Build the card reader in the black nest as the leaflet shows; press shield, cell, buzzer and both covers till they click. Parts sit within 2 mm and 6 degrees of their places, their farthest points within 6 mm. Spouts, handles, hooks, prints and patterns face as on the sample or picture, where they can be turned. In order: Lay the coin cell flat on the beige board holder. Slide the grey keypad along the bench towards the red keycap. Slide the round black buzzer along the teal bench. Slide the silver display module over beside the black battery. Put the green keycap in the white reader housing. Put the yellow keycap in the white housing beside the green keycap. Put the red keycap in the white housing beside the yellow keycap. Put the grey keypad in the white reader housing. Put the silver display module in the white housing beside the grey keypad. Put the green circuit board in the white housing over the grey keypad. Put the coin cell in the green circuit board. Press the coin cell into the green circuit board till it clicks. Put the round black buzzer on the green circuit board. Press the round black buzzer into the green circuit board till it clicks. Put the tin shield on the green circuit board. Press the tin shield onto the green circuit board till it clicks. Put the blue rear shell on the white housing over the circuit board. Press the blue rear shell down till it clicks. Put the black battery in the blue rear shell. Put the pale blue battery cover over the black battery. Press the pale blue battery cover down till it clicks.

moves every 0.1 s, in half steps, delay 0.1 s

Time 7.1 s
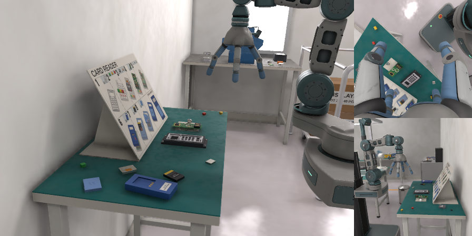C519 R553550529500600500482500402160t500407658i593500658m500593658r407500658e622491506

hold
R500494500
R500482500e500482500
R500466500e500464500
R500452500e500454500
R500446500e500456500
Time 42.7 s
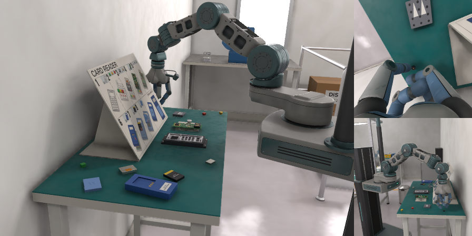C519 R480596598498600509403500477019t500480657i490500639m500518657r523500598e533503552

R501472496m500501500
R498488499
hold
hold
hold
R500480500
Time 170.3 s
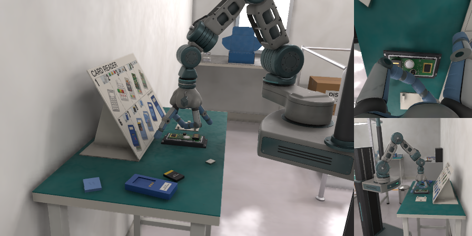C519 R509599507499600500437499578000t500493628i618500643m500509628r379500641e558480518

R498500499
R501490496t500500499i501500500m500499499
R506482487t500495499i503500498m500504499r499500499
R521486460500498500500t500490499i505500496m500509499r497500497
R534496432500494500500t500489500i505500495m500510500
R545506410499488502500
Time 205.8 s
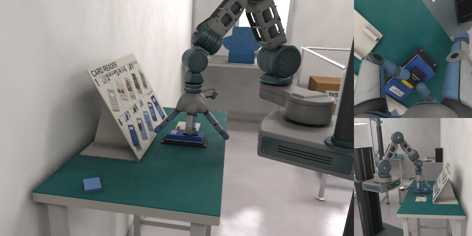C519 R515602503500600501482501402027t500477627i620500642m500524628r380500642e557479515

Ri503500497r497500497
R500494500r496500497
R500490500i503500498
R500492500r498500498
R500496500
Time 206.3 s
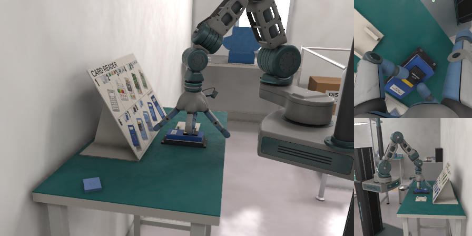C519 R515600503500600501482501402031t500475627i623500639m500525628r377500639e558478515

Ri501500499
hold
R501498498t500495500m500504499
R500488494
R497476485m500504500
R493476459500502500500
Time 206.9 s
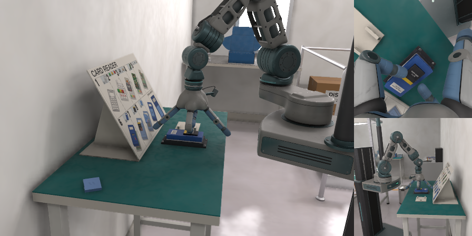C519 R515598502500600501482501402038t500471627i624500638m500528627r376500638e559478515

R486482433500504500500
R481490408500514500500
R478496390499524502500
R476502377499534502500
R474504370500540500500
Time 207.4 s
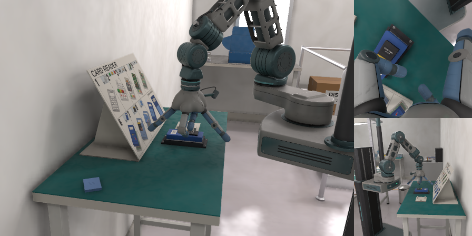C519 R510595480499600501469500405040t500470628i624500638m500529628r376500638e556478507

R473506369502544501500
R471506370500544503500
R462504381499542502500e459532425
R448504395499538502500e455536430
R435506419499534502500e451536440
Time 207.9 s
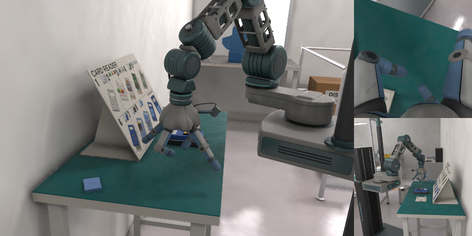C519 R500596444499600502433501426040t500470628i624500638m500530628r376500638e541486482

R430506437500532503500e453538450
R426504458500530503500
R421504469499528502500
R412504477499528502500
R402506482500530503500
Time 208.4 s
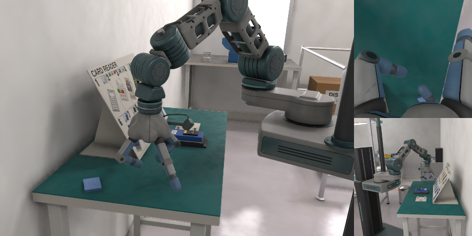C519 R482598433499600503416501445040t500470628i624500638m500530628r376500638e531494472

R391506483500532503500
R384510482500528503500
R392516484499518502500
R414520487499508502500
R448522493
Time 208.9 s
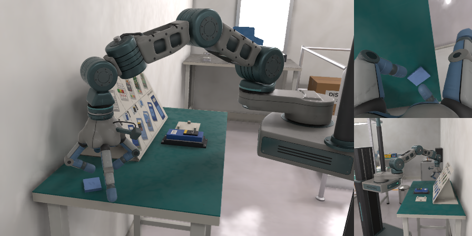C519 R454600429500600503406501466040t500470628i624500638m500530628r376500638e514509462

R477522496
R493514499
hold
hold
hold
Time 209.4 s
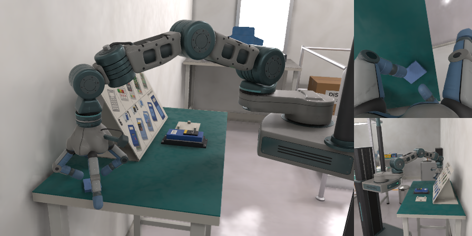C519 R449604428499600503406500466040t500470628i624500638m500530628r376500638e509517459

hold
R497512500
R497524500502500501500
R497526500
R500518500
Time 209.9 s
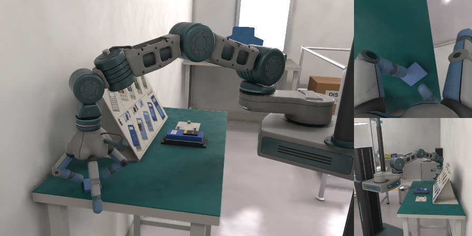C519 R448608428499600504406500466040t500470628i624500638m500530628r376500638e509518459

R500510500
hold
hold
hold
Rt500505500m500495500
hold
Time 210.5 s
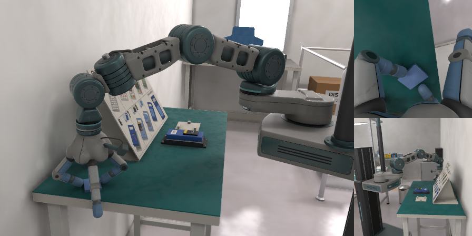C519 R448609428498600504406500466040t500470628i624500638m500529628r376500638e508519458

Rt500505500m500495500
Rt500505500m500495500
Rt500505500m500495500
Rt500501499i499500501m500499499
Ri498500502r502500501
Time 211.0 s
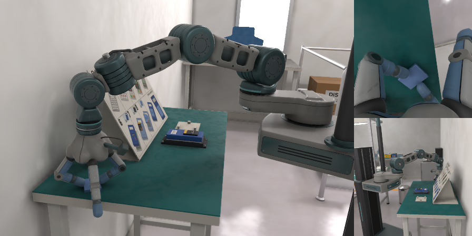C519 R448609428498600504406500466030t500476629i624500638m500525629r376500638e508519458

Rr502500502
Ri498500502r503500502
Rr504500503
hold
R500496500
R503482500
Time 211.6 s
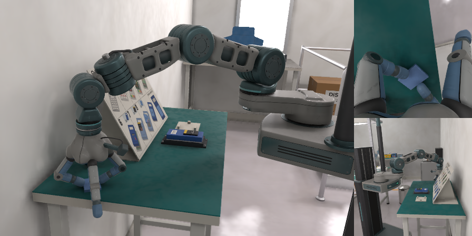C519 R448609428498600504406500466031t500476628i622500640m500525628r379500640e508519458

R510466501
R537454506500498500500
R571452513500492500500
R604462517500480500500
R625476520500468497500e576424549
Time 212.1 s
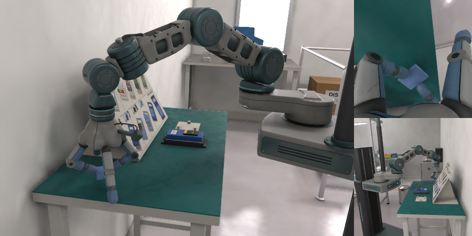C519 R458600429497600504408499462031t500476628i622500640m500525628r381500642e514509462

R634486522500462497500e579438549
R630490527501460498500e579442543
R618494537501460498500
R603496551501460498500
R587494571501462498500
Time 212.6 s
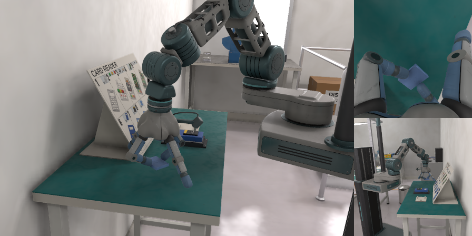C519 R491597437496600503426499433031t500476628i622500640m500525628r381500642e535491474

R572492591501462498500
R554494609500460497500
R538496625500458497500
R531494634501456498500
R528494634503458500500
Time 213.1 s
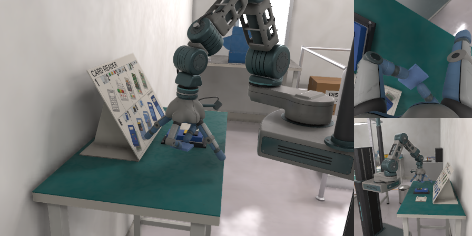C519 R508595468495600501460499408031t500476628i622500640m500525628r381500642e552479498

R526496633503462500500
R526498630501468498500
R522504613501480498500
R517510591
R510516556
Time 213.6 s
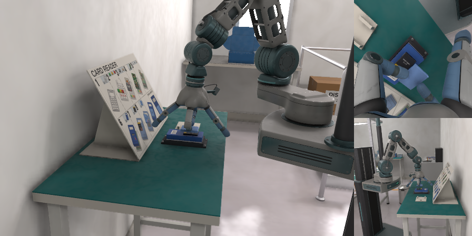C519 R514595498495600500483500402031t500476628i622500640m500525628r381500642e561476513

R505518525
R502514507
hold
hold
R500498500
hold
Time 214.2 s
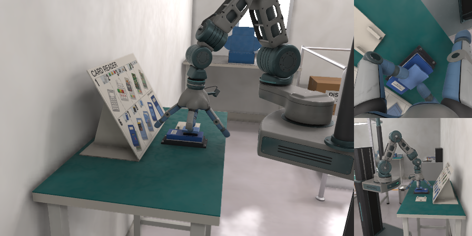C519 R515598503495600501482500402031t500476628i622500640m500525628r381500642e561476515

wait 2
R500502500
R500504500498498496500
R500506500
R500510500
R501510498
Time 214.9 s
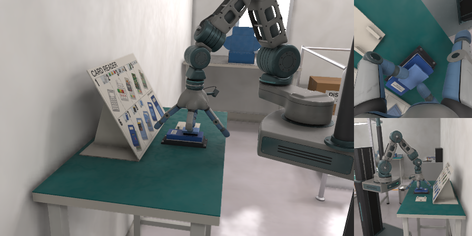C519 R514599503497600500483500401031t500476628i622500640m500525628r381500642e560477515

R500508500
hold
R500502500
hold
hold
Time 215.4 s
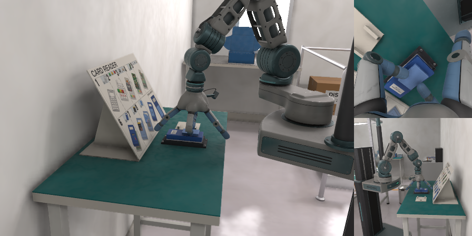C519 R515600503497600500483500401031t500476628i622500640m500525628r381500642e558478515

Rr501500501
Rt500500499m500499500r500500501
Rt500499500m500501500r499500500
Rt500496500m500504500r500500499
Rr499500498
Ri501500499m500502500r498500498
Ri502500498r496500497
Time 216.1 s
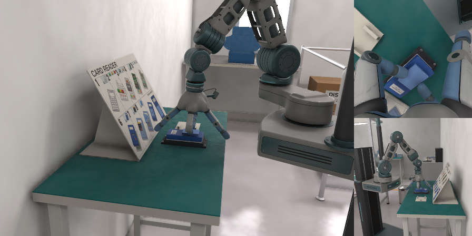C519 R515601503497600500483500401036t500472628i622500640m500528628r381500642e558478515

R500496500r497500498
R500492500r497500498
Ri501500499
hold
hold
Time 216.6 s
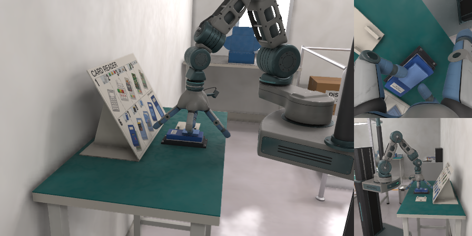C519 R515599503497600500483500401038t500472628i623500639m500528628r376500639e559477515

Rt500505500m500495500
hold
Rt500505500m500495500
Rt500505500m500494500
Rt500505500m500495500
Rt500505500m500495500
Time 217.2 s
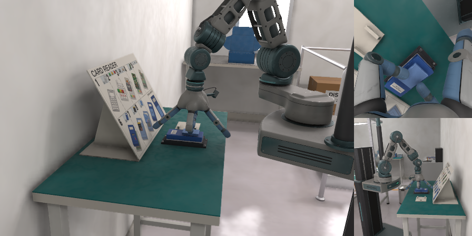C519 R515600503497600500483500401026t500477628i624500638m500523628r376500638e559477515

Rt500505500m500495500
Rt500505500m500495500
Rt500505500m500495500
Rt500505500m500495500
Rt500505500m500495500
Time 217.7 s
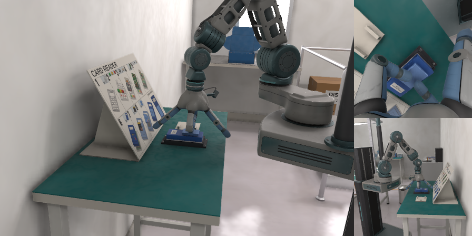C519 R515600503497600500483500401011t500485628i624500638m500515628r376500638e559477515

Rt500505500m500495500
Rt500505500m500495500
Rt500505500m500495500
R500500500500500497500t500501499i499500501m500498498r501500501
R500500500500500494500t500501499i498500501m500498498r502500502
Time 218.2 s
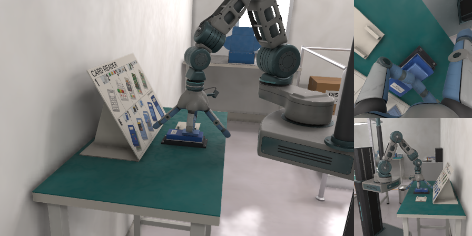C519 R515600503497600500483500401000t500493628i624500638m500509629r376500638e559477515

R498500499500500494500t500501499i498500502m500498498
Rt500502499i498500502r502500502
R500504500i496500503
R500508500i497500502
R500512500r501500501
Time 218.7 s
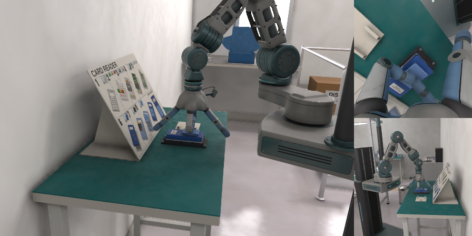C519 R515600503500600500483500401000t500493628i620500642m500508628r379500641e557478515

R499512502i499500501m500498499
R500516503
R500518503
R499520502e493514499
R499524502
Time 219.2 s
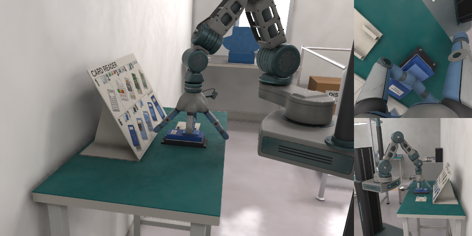C519 R515601503500600500483500401000t500494625i618500643m500508625r379500641e556478515

R500526503
R499530502
R500534500
R497500500500500500500
R499500502
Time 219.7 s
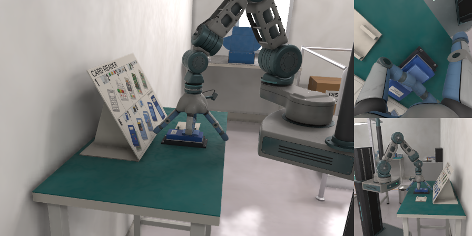C519 R514602503499600500483500401000t500494622i618500643m500508622r379500641e556480515

hold
hold
hold
hold
R504494501500500497500
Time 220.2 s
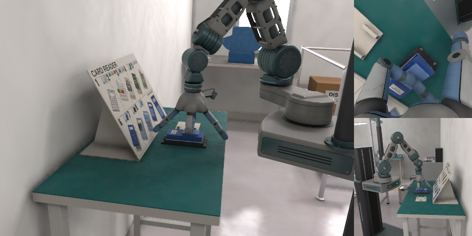C519 R514601503499600500483500401000t500494626i618500643m500508625r379500641e557479515

R504482501
R502472501
R500468500
R500480500
R500494500
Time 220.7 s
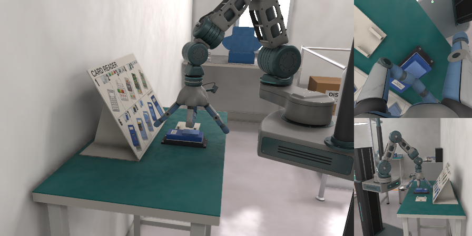C519 R515595503500600500483500401000t500493628i618500643m500508628r379500641e561477516

hold
hold
R500484500t500499503m500500502
R503466500t500487515i503500498m500510511r498500498
R515440497t500473522i505500496m500527523r497500497
R534422494t500468521i505500495m500533523
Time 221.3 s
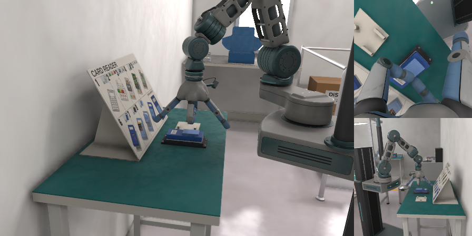C519 R515590503500600500483500401007t500487637i619500642m500512634r379500641e564475517

R556418490r498500498
R574428487t500486507m500516508
R574442487t500494503
R567454489
R549468492t500499500
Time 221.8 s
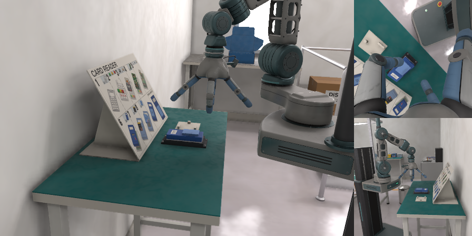C519 R531571500499600500483500401068t500456655i624500638m500543655r376500638e587470524

R531482495m500501500
R513494498
R504498498
R500500500
hold
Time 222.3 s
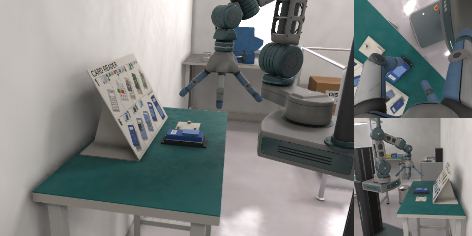C519 R537568499500600500483500401070t500456655i624500638m500545655r376500638e595470527

hold
hold
hold
hold
hold
